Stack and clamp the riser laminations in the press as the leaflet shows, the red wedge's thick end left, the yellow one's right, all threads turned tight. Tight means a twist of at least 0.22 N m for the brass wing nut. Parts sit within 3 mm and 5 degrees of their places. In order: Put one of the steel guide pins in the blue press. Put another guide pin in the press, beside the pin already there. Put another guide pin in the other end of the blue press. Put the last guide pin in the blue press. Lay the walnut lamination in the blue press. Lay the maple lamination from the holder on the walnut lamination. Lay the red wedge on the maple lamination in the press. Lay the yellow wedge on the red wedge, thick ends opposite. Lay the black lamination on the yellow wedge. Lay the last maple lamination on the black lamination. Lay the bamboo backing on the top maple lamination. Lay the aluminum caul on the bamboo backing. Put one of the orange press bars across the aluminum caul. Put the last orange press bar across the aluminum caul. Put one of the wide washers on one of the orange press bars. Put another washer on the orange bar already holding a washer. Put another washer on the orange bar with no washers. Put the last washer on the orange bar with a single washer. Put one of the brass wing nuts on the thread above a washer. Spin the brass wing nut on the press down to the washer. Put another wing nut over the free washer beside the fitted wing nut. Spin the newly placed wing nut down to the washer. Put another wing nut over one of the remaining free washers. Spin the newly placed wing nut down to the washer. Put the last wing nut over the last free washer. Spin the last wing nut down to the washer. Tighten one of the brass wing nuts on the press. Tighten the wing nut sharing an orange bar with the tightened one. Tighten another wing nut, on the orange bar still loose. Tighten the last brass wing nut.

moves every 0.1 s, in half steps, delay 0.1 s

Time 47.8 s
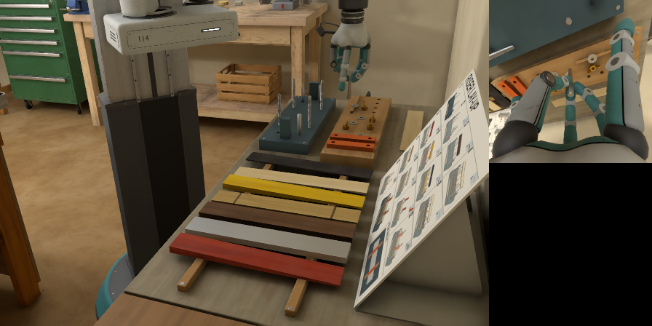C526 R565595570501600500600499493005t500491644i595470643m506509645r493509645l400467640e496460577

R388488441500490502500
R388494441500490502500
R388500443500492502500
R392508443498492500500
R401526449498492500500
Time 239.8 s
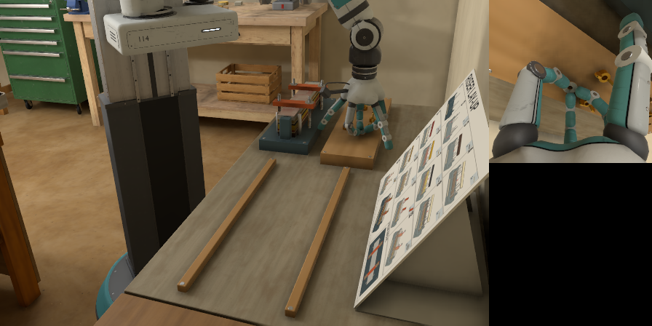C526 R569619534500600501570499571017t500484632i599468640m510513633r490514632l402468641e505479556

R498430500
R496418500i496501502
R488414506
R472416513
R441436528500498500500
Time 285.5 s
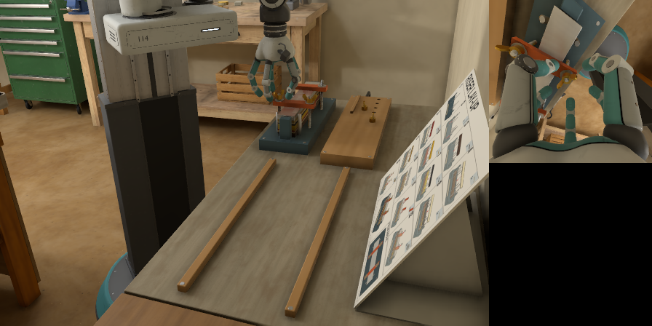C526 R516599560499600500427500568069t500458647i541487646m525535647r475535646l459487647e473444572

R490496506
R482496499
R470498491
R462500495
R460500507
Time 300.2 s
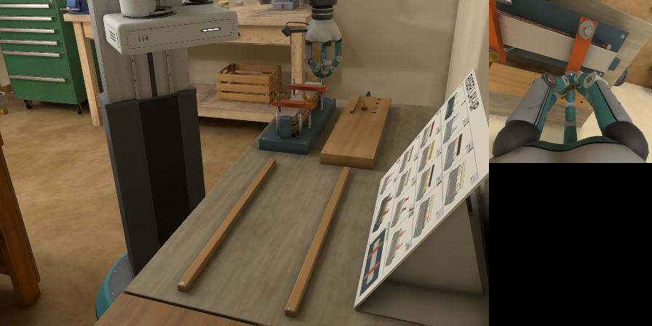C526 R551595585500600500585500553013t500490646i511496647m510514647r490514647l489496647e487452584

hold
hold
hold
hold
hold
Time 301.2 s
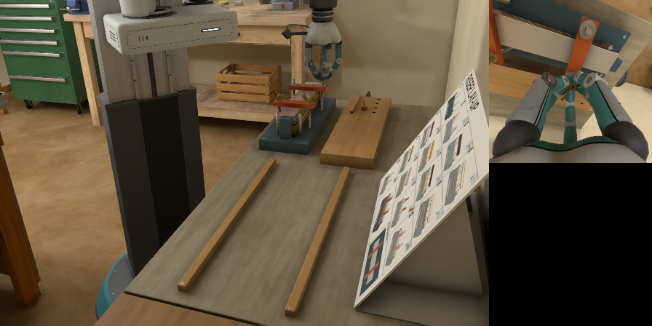C526 R550597585500600500585500553013t500490646i511496647m510514647r490514647l489496647e488453584

hold
R498500500
hold
hold
R498504500
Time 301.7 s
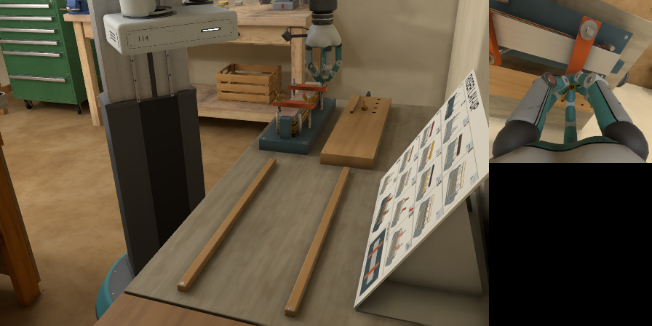C526 R550598585500600500585500553013t500490646i511497647m510514647r490514647l489496647e489454584

R498508500
R498510500
R498510500
hold
R498500500m490488492l517505489
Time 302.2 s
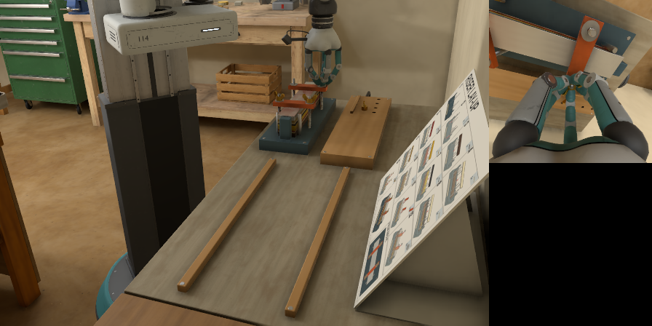C526 R550600585500600500585500553013t500490646i511497647m510514646r490514647l489496647e490455584

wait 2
Rt500505497i492503495m494494496r506494496l509503495
Rt500499500i499500500m499500500r500499500l501500500
Ri501500500m500501500r500501500l499500500
Rr500501500
Rt500500499i501500499m500501499r500501499l499500499
Rt500499499m501501499
Rt500495499i505499499m503504499r497504499l495499499
Rt500490501i510497500m506508500r495508500l489497499
Rt500487501i515496499m506509500r493510500l485496499
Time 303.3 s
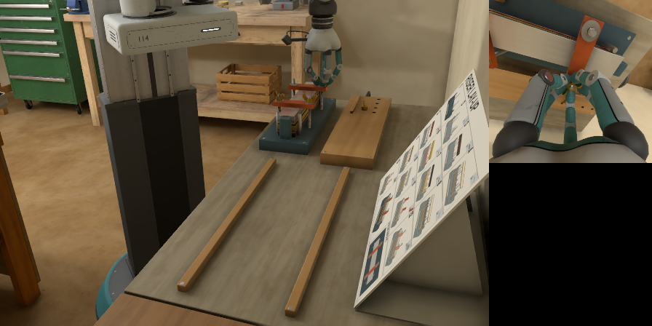C526 R550600585500600500585500553021t500486645i514495646m512517646r488517646l486495647e490455584

Rt500487501i513496500m507509501r493510501l486496500
Rt500488500i511496500m506509500r493509500l489497500
Rt500488500i510497501m507510500r493509500l490497501
Rt500488500i510496501m507510500r493509500l490497501
Rt500489500i510497500m507509500r493509500l490497500
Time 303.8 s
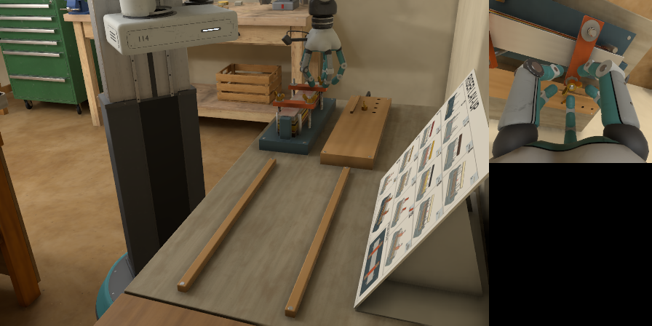C526 R550600585500600500585500553056t500466646i532490646m522530646r478531646l468490646e490455584

Rm504506500r496506500
Rm502502500r499502500
Rm500499500l498499500
Rm499498500r501498500
Rm498498500r502498500
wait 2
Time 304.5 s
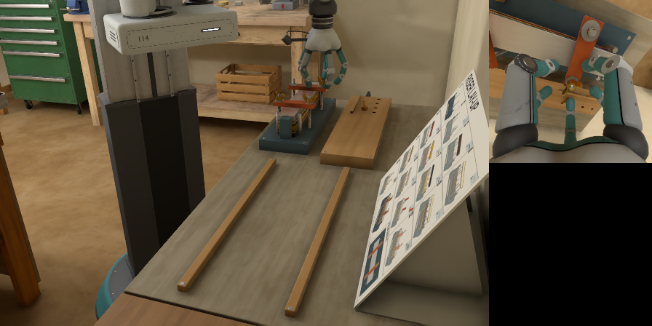C526 R550600585500600500585500553069t500457646i540487646m525535646r475535646l459487646e490455584

Rr500499500
hold
R498496500
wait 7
R498496502
R500496502
R502496502
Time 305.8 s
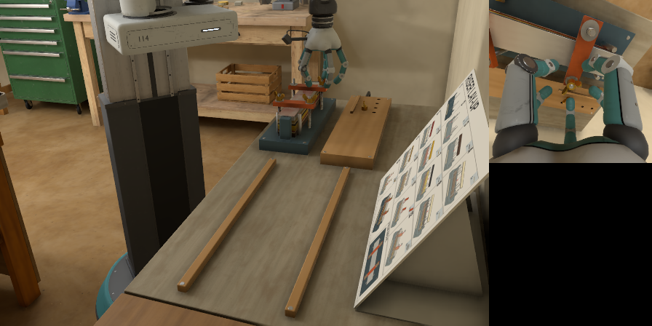C526 R551600585500600500585500553069t500457646i540487646m525535646r475535646l459487646e490455584

R504498504
R506496506
R508496506
R510496506
R510496506
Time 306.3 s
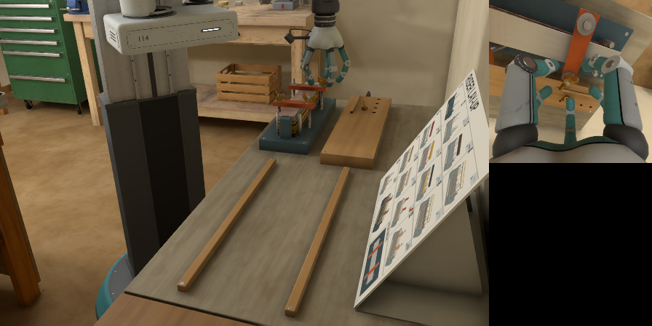C526 R553599587500600500585500553069t500457646i540487646m525535646r475535646l459487646e491455584

R508494506
R506494506
R506496504
R504498512
R499498526
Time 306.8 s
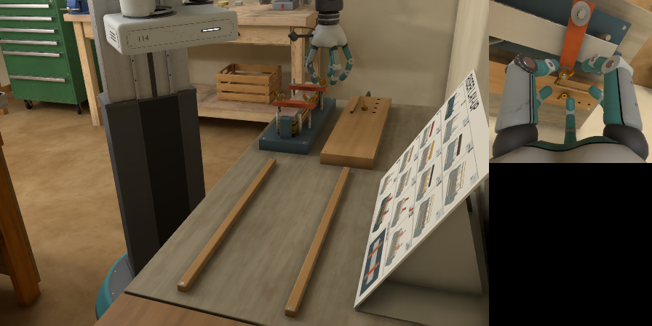C526 R555599589500600500585500553069t500457646i540487646m525535646r475535646l459487646e492456585

R501498534
R509498534
R521500525
R532498513
R534498499
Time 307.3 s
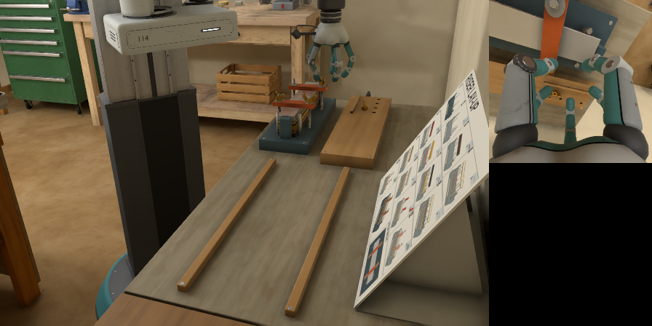C526 R559599596500600499585501553071t500455647i540487646m525535646r475535646l459487646e493457589

R532500485
R525498473t500504499
R511498464
R495498462t500503500
R481498463
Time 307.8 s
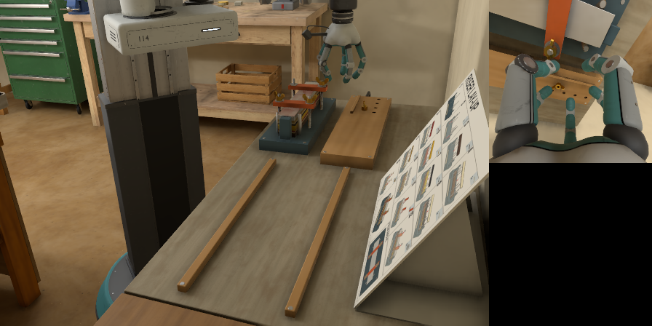C526 R565599589500600500585500552067t500460646i540487646m525535646r475535646l459487646e496460586

R469500473t500498501
R460500487t500496501
R460500505t500494501
R465500521t500494501
R475498531t500495501
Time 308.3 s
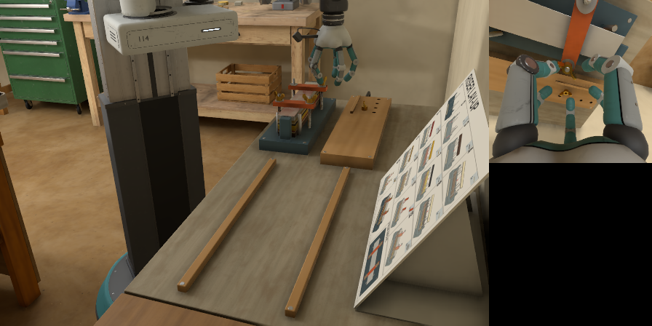C526 R557599587500600500585500553068t500459646i540487646m525535646r475535646l459487646e493457584

R489498536t500496501
R505500536
R519500531
R529498519t500503499
R536498507t500504499
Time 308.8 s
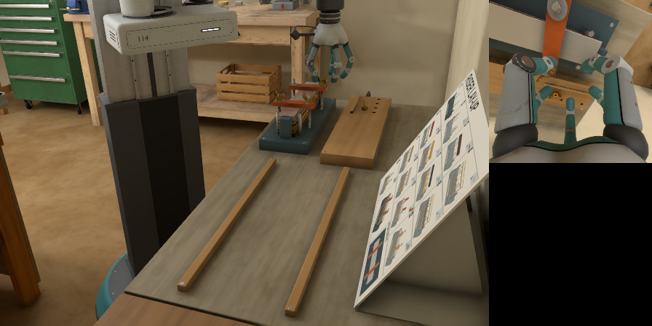C526 R558599595500600499585501553073t500452648i540487646m525535646r475535646l459487646e493457588

R534498491t500505499
R529498477t500506499
R517498466t500506499
R503498462t500505499
R489498462
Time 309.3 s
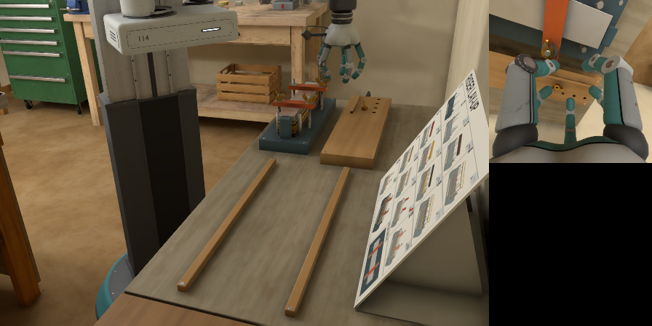C526 R565599590500600500585500552067t500460646i540487646m525535646r475535646l459487646e496461586

R475498469
R465500481t500497501
R458500497t500495501
R462500513t500494501
R469500525t500494501
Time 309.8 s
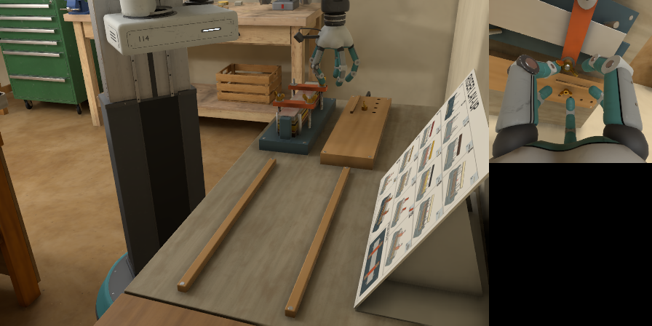C526 R557599587500600500585500553068t500460646i540487646m525535646r475535646l459487646e493457585

R483498534t500495501
R497498538t500497501
R511498534t500499501
R525498525
R534498513t500503500
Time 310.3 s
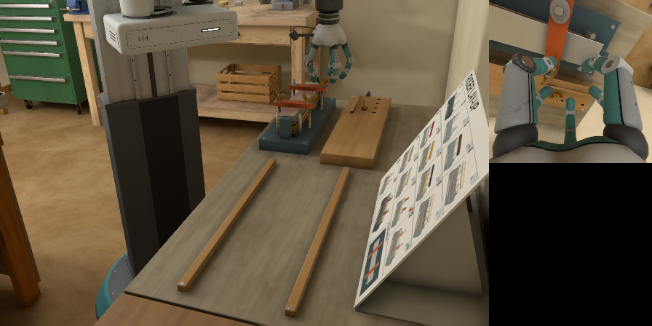C526 R558599595500600499585501553073t500452648i540487646m525535646r475535646l459487646e493458589

R536500499t500505499
R531498483t500506499
R523498471t500507499
R511498464t500506499
R495498460
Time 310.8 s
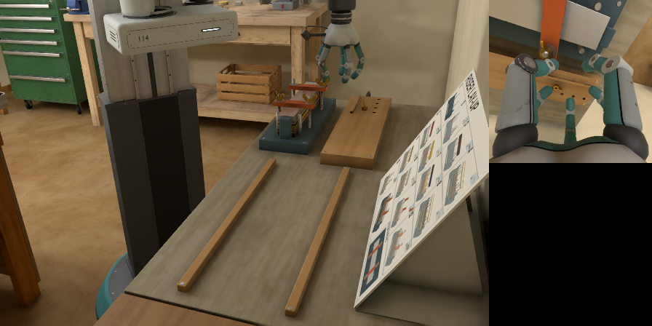C526 R565599591500600500585501552068t500460647i540487646m525535646r475535646l459487646e497461587

R481498465
R469500475t500498500
R460500489t500496500
R460500505t500495501
R468500511t500494501
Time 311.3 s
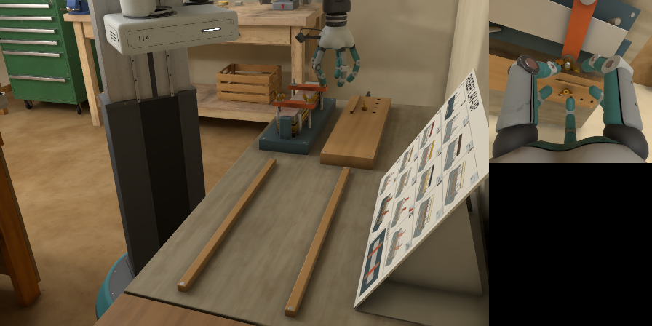C526 R559599586500600500585500553067t500462645i540487646m525535646r475535646l459487646e494458584

Rt500494501
R496498504
hold
hold
R494498516
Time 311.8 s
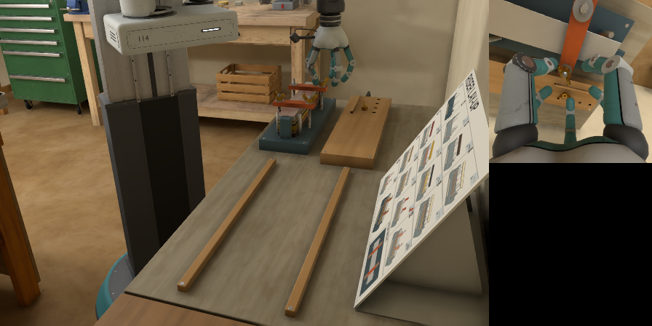C526 R556600587500600500585500553071t500455647i540487646m525535646r475535646l459487646e492457585

R489498528t500501500
R489498524
R494498510t500503500
Rt500504500
hold
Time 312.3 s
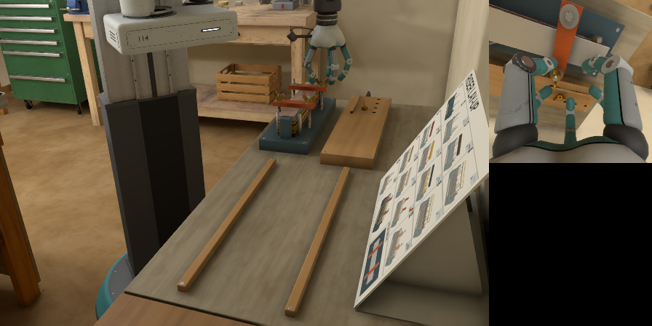C526 R555600591500600499585500553072t500454647i540487646m525535646r475535646l459487646e492456587

R500496500t500505499
R500482500t500505499
R502466498500502498500t500503499i499500500m499499500r501499500l501500500
R518458493500512498500t500502499i496501500m497496500r503496500l504502500
R534460485500526500500i492502500m495493500r505493500l508503500
R551474480500536500500t500499500i496501500m498496500r503496500l504501500
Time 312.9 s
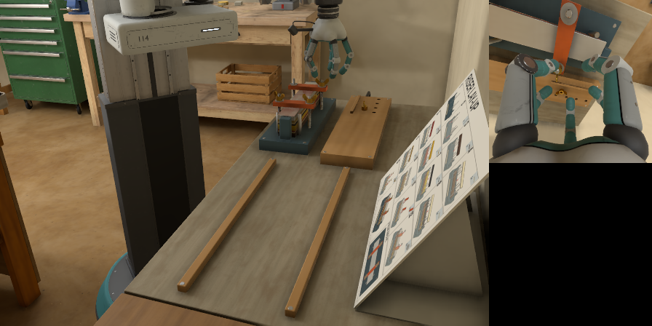C526 R558593590501600500588500547066t500457646i538488646m524533646r476533646l461487646e489454586

R561492476500542500500i496501500m497496500r503496500l504501500
R563518474500544500500i500501500m500499500r501500500l501500500
R561538474500544500500t500509498i489504496m493491496r507491496l511504496
R557556476500540500500t500501500i500500501m499500500r501499500l501500500
R549564479500536498500t500503501i498500501m499499501r501499501l502501501
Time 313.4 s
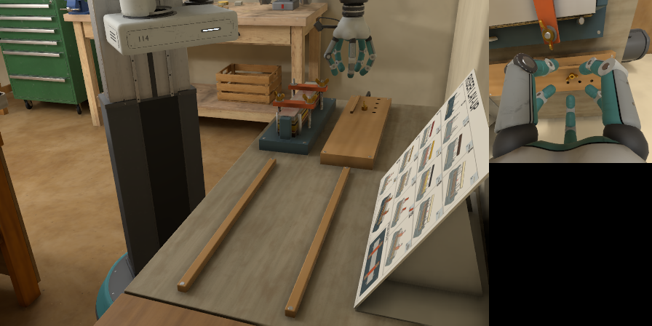C526 R573595584500600499599501513057t500458646i533490646m520527646r480528646l467489646e498462583

R534556485500526498500t500502501
R522542491500516498500
R510530494500510498500t500505500
R502524498t500502500i496501499m498497499r502497499l504501499
R498512500t500513495i482506492m489484492r511484492l518506492
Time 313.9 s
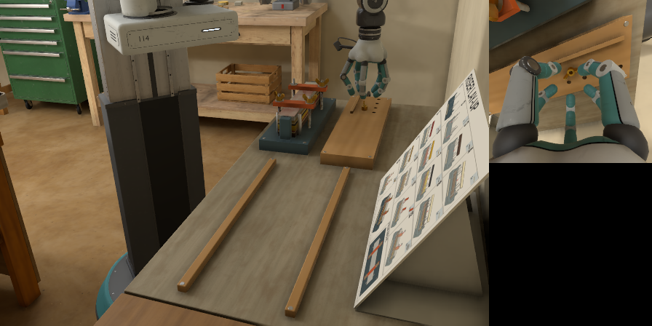C526 R582609581499600500600501490052t500464647i531490647m519527647r481527647l469490647e508475581

Rt500501500i501500500m501500500r499500500l499500500
Rt500501501m503503501r497503501
Ri510497504
Rt500499501
hold
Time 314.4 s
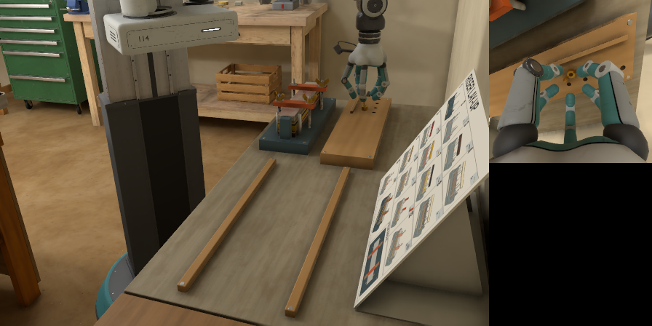C526 R582611580500600500600500490047t500468647i530490646m519525646r481525646l470491646e509477581

hold
R496504502t500504500i497501500m498498500r502498500l503501500
R496510502t500503499i496501499m498498499r502497499l504501499
R494516504t500507498i491503497m495493497r505493497l509503497
R494520504t500501500i498501500m499499500r501499500l502500500
R496522502t500501500i498501500m499499500r501499500l502500500
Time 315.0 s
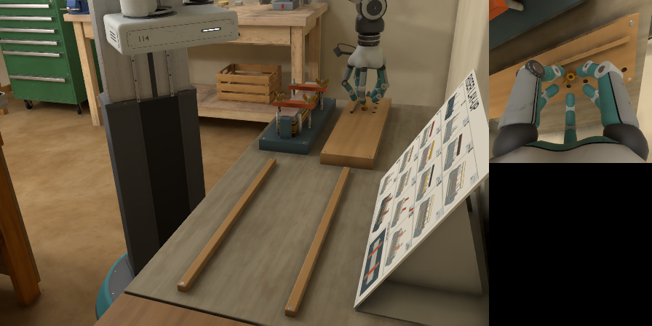C526 R582613581500600500600500490042t500471646i527491646m517523645r483523645l473491646e510478582

R498518500500500498500t500504499i494502498m497496499r504495499l506502498
R498510500t500499501i501500501m501501501r499501501l499500501
Ri503499501
Rm502503502l495498502
Rt500501501i500500501m500500501r500500501l500500501
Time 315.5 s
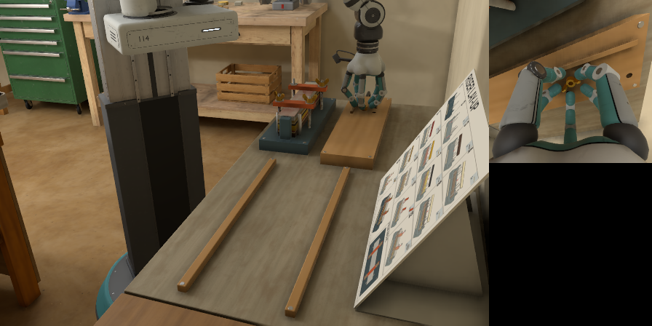C526 R582617581500600500600499490037t500473646i525492646m516522646r484521646l475492646e511480582

Rt500505500i496501500m497497500r502497500l504501500
Rm497496500
Rt500506500i495502500m497496500r503496500l505502500
Rt500505500i495502500m497496500r503497500l505502500
Rt500505500i495502500m497496500r503497500l505502500
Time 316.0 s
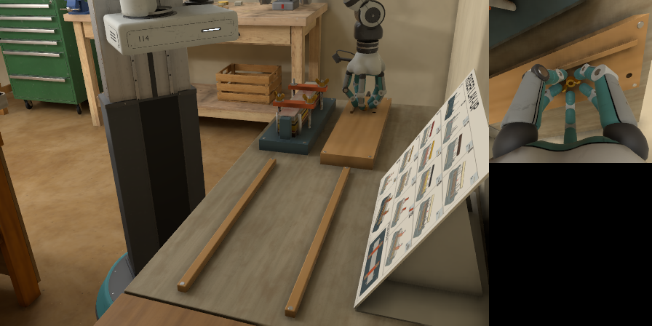C526 R582617581500600500600500490030t500478647i522493647m514519647r486519646l478493647e511480582

Rt500505500i495502500m497496500r503496500l505502500
Rt500505500i495502500m497496500r503496500l505502500
Rt500505500i495502500m497496500r503496500l505501500
Rt500505500i494502500m497496500r503496500l506502500
Rt500505500i494502500m497496500r503496500l506502500
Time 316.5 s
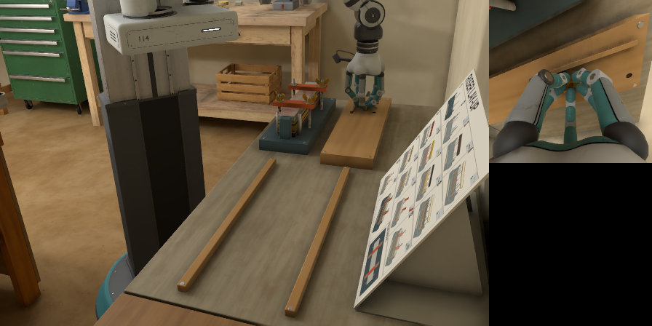C526 R582617581500600500600499490015t500487647i515495647m510514647r490514647l486495647e511480582

Rt500505500i494502500m499499500r500499500l506502500
Rt500506499i493502499l507502499
Rt500506499i492503500l508503500
Rt500503499i491503500m498496498r502497499l508503500
Rt500504497i492502495m495493496r504494497l508502495
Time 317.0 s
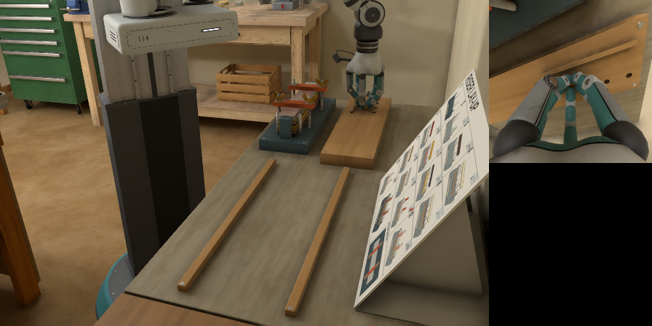C526 R582617581501600500600499490013t500490648i511497650m510514648r490514647l489497650e511480582

hold
Rl507502493
Rm497494497
hold
Ri494502496l506502496
R496498500
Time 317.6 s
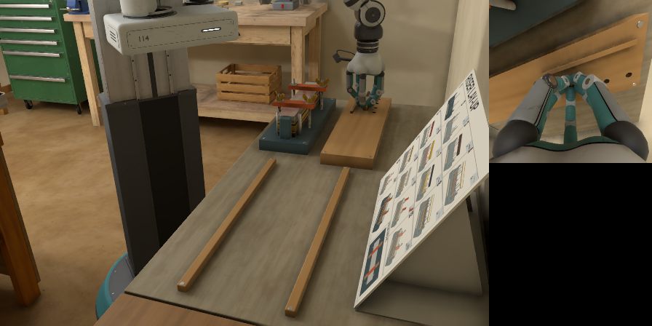C526 R582617581501600500600499490010t500491647i510497648m508512647r492512646l489497648e511480582

R496484500i494503496l506503496
R496468500
R494454502500504500500t500503498
R488448504500512500500
R472444507500532500500
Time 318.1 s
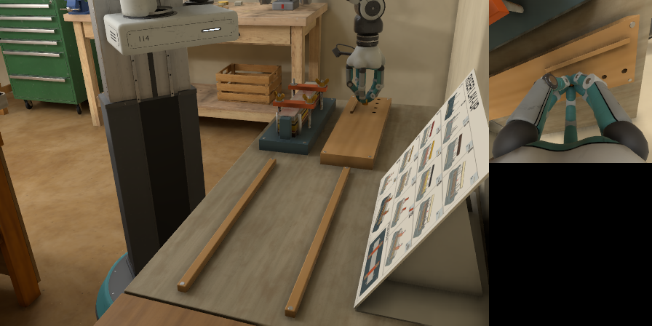C526 R581610581500600500599500488009t500491646i510497648m508513647r492512646l489497647e507474582

R454440513502554500500i495503497
R435434518502576500500
R423430520500592500500
R417442522500598502500l505503497
R417462522502598502500
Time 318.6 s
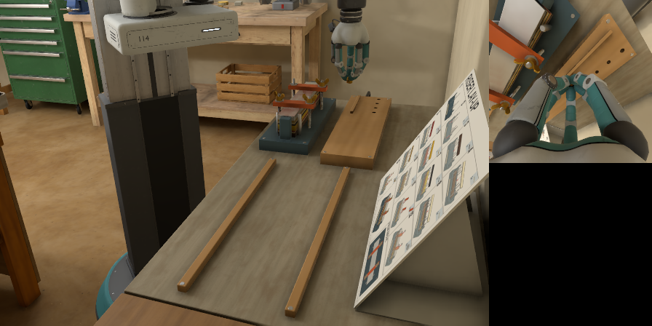C526 R568595585501600500578499437009t500491646i510497648m508513647r492512646l489497647e495459583

R419480520502598502500t500502498
R419490520500598500500i496503497
R419496520500598500500
R419498522502598502500
R427500518502588502500
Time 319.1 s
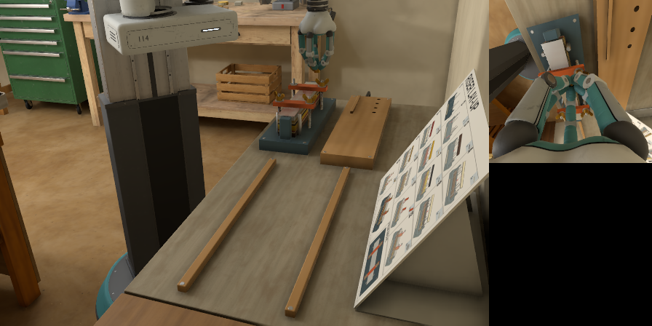C526 R544590591501600500487500401010t500490646i510497647m508513647r492512646l489497647e478446586

R442502514500572500500
R460508509500548500500
R480516505500524500500
R492516502500510502500
hold
